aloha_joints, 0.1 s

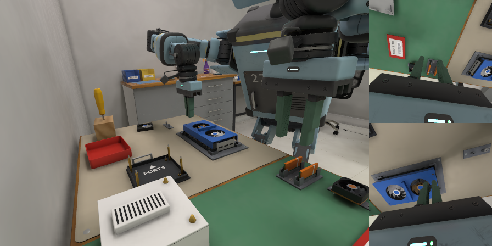R joints 138 48 -113 125 95 -75 95, 416 -201 88, 0 0 -100, -35 -94 0, 8. L joints 120 32 -82 84 -90 98 -148, 578 176 146, 0 -1 -100, -35 -94 1, 33. Torso joints 373. Base. Camera 912 239 274, -69 -65 -32, -67 74 -6
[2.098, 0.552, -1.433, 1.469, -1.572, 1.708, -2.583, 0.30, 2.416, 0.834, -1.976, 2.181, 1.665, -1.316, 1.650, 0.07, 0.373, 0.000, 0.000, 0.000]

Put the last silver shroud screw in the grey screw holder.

[2.094, 0.552, -1.434, 1.469, -1.574, 1.706, -2.583, 0.30, 2.431, 1.026, -2.005, 2.205, 1.636, -1.364, 1.494, 0.00, 0.374, 0.000, 0.000, 0.000]
